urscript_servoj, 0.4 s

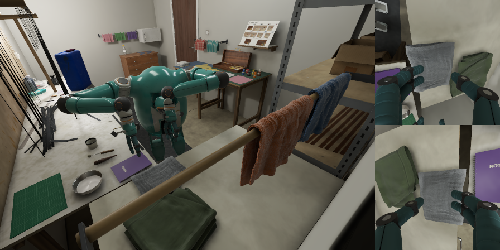R joints 77 75 -59 121 -102 81 50, 461 -232 1013, 35 3 -94, -90 -25 -35, 51, tips 0 -35 145, 12 34 146, -12 33 146. L joints 101 35 -77 113 -106 82 114, 418 -38 1011, 38 -10 -92, 90 25 35, 51, tips 0 35 146, 12 -34 147, -12 -33 147. Torso joints 487. Base. Camera 1133 -182 1554, -80 26 -54, 34 94 -5
servoj([1.3419, 1.3020, -1.0329, 2.1126, -1.7795, 1.4211, 0.8688]) # right
rq_move(152) # right
set_thumb([0.000, -0.035, 0.145]) # right
set_index([0.012, 0.034, 0.146]) # right
set_middle([-0.012, 0.033, 0.146]) # right
servoj([1.7702, 0.6138, -1.3473, 1.9638, -1.8460, 1.4319, 1.9956]) # left
rq_move(152) # left
set_thumb([0.000, 0.035, 0.146]) # left
set_index([0.012, -0.034, 0.147]) # left
set_middle([-0.012, -0.033, 0.147]) # left
set_torso([0.487])
set_base([0.000, 0.000, 0.0000])

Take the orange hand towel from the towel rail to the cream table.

servoj([1.3723, 1.2875, -1.0199, 2.0947, -1.7708, 1.4425, 0.8771]) # right
set_middle([-0.012, 0.034, 0.146]) # right
servoj([1.7913, 0.6354, -1.3343, 1.9599, -1.8361, 1.4421, 1.9631]) # left
rq_move(151) # left
set_middle([-0.012, -0.034, 0.147]) # left
